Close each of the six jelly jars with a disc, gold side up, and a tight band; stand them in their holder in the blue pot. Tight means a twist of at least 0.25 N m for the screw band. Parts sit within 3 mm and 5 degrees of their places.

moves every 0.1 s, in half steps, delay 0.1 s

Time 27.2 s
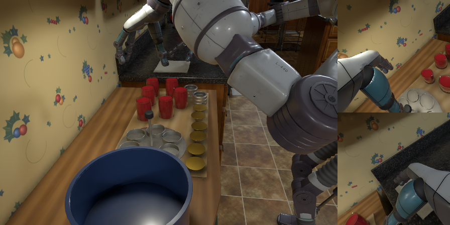C530 R512598573432554450441500580119t521486652i530630654m506630654e664558634 L479558435500600500592500460119t521514652i530370654m506370654e562558343

R500500500
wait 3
Li501500500m501500500
Li503500500m502500500
Li503500500m503500500
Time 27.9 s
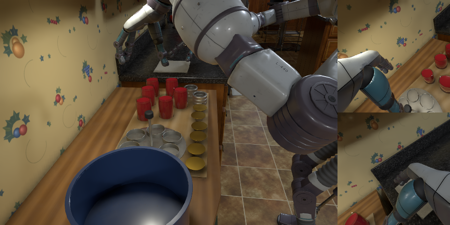C530 R512598573433555450440500580119t521486652i530630654m506630654e664558634 L479558435500600500592500460119t521514652i530371654m506370654e562558343

hold
hold
hold
hold
L531502499500504500500
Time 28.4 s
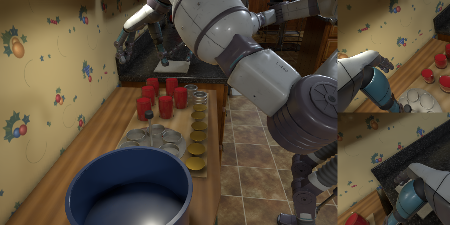C530 R512598573433555450440500580119t521486652i530630654m506630654e664557634 L479558435500600500592500460119t521514652i533371654m509370654e562558343

L565506497500510500500
L594522493500514500500i501500500
L605538493500516500500
L594552495502514500500
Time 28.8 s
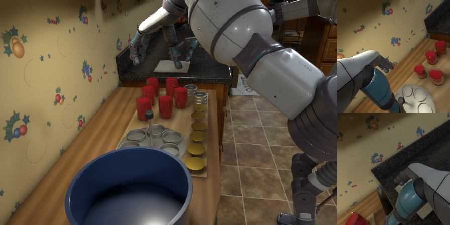C530 R512598573433555450440500580119t521486652i530630654m506630654e664557634 L492561434500600499589500454119t521514652i534371654m509370654e569555336

L576556496502512500500
L563556496502510498500
L557552497502510498500
L555548499502508498500
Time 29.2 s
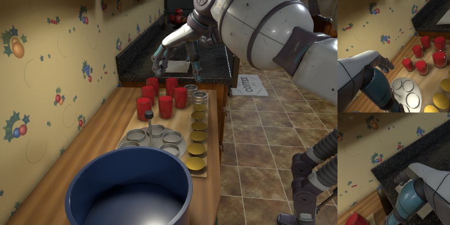C530 R512598573433555450440500580119t521486652i530630654m506630654e664558634 L507572433499600500585501447119t521514652i534371654m509370654e584543322

L553546501502508500500e546352477
L555548499502508500500
L567562497502510500500
L580574493502512500500
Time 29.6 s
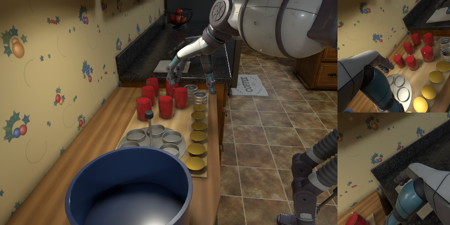C530 R512598573433555450440500580119t521486652i530630654m506630654e664557634 L519582433498600500582502442119t521514652i534371654m509370654e593516316

L576568494502512500500
L558550495502508498500
L531528497502504498500
L511510498
